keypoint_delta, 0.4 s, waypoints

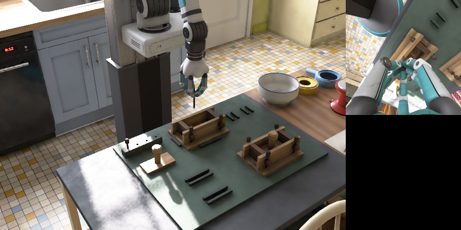R 64 784 1267, -1 100 0, 27 0 -96, 9, tips 0 -14 146, 12 -4 146, 7 9 146, -7 10 146, -13 -4 146. Base. Camera 956, -1 57 82, 100 2 0

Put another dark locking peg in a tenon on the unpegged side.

R548519532504500492499500510t500509495i486505491m491489491r508489492l514505491 B500500500
